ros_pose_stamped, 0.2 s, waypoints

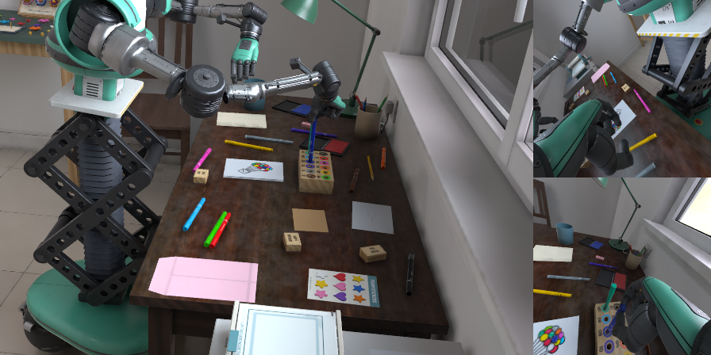R 588 -3 167, -24 21 -95, 52 85 6, 3, tips 19 33 107, 20 57 108, 7 45 63, -10 43 55, -22 42 51. L 351 187 198, 0 2 -100, 17 99 2, 14, tips 17 -26 106, 17 -67 107, 7 -44 74, -10 -40 66, -22 -39 60. Base. Camera 477 -1621 780, -1 90 -44, 100 5 8
right_pose: {position: {x: 0.5885, y: -0.0025, z: 0.1675}, orientation: {x: -0.260, y: -0.951, z: -0.072, w: 0.148}}
right_gripper: {position: 0.0026}
right_thumb: {thumb_x: 0.0186, thumb_y: 0.0335, thumb_z: 0.1066}
right_index: {index_x: 0.0195, index_y: 0.0568, index_z: 0.1083}
right_middle: {middle_x: 0.0066, middle_y: 0.0454, middle_z: 0.0626}
right_ring: {ring_x: -0.0103, ring_y: 0.0426, ring_z: 0.0555}
right_little: {little_x: -0.0219, little_y: 0.0422, little_z: 0.0511}
left_pose: {position: {x: 0.3506, y: 0.1875, z: 0.1979}, orientation: {x: -0.085, y: -0.996, z: -0.008, w: 0.001}}
left_gripper: {position: 0.0140}
left_thumb: {thumb_x: 0.0167, thumb_y: -0.0264, thumb_z: 0.1062}
left_index: {index_x: 0.0172, index_y: -0.0674, index_z: 0.1074}
left_middle: {middle_x: 0.0066, middle_y: -0.0436, middle_z: 0.0737}
left_ring: {ring_x: -0.0100, ring_y: -0.0401, ring_z: 0.0658}
left_little: {little_x: -0.0216, little_y: -0.0390, little_z: 0.0597}
base: {forward: 0.0000, left: 0.0000, turn_left: 0.000}

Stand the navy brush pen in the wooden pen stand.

right_pose: {position: {x: 0.5883, y: -0.0023, z: 0.1561}, orientation: {x: -0.258, y: -0.953, z: -0.071, w: 0.144}}
right_gripper: {position: 0.0002}
right_thumb: {thumb_x: 0.0197, thumb_y: 0.0426, thumb_z: 0.1024}
right_index: {index_x: 0.0204, index_y: 0.0477, index_z: 0.1030}
right_middle: {middle_x: 0.0066, middle_y: 0.0455, middle_z: 0.0627}
right_ring: {ring_x: -0.0106, ring_y: 0.0421, ring_z: 0.0560}
right_little: {little_x: -0.0211, little_y: 0.0414, little_z: 0.0517}
left_pose: {position: {x: 0.3507, y: 0.1876, z: 0.1979}, orientation: {x: -0.080, y: -0.997, z: -0.011, w: -0.001}}
left_gripper: {position: 0.0138}
left_thumb: {thumb_x: 0.0160, thumb_y: -0.0258, thumb_z: 0.1060}
left_index: {index_x: 0.0169, index_y: -0.0672, index_z: 0.1074}
left_middle: {middle_x: 0.0066, middle_y: -0.0436, middle_z: 0.0738}
left_ring: {ring_x: -0.0100, ring_y: -0.0397, ring_z: 0.0655}
left_little: {little_x: -0.0212, little_y: -0.0390, little_z: 0.0593}
base: {forward: 0.0003, left: 0.0004, turn_left: -0.001}
